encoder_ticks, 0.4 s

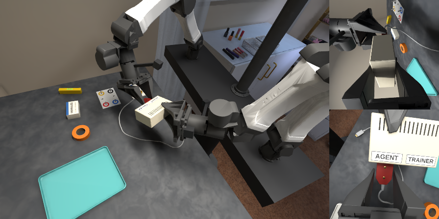R joints 24 40 75 61 59 87, 416 1 141, -16 50 -85, 89 45 10, 38. L joints 22 5 159 -61 73 76, 380 71 162, 75 -62 -22, -5 27 -96, 40. Camera 569 392 601, -33 -56 -76, -92 37 13
2327,2498,2899,2747,2715,3039,38,2302,2104,3862,1350,2879,2910,40

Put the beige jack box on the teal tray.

2316,2498,2881,2793,2711,3013,53,2302,2104,3862,1350,2879,2910,35
